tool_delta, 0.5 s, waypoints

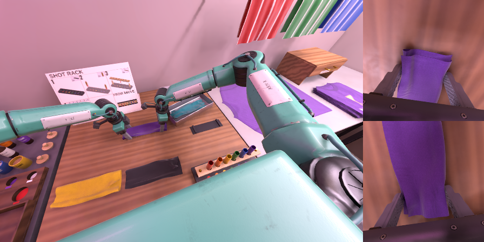R -126 584 449, -18 98 -7, -29 2 96, 71. L -303 585 399, 16 99 6, -29 -1 96, 72. Base. Camera 1419, 0 77 64, 100 0 0

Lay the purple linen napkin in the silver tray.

R500500500499500500494 L500500500500500500492 B500500500
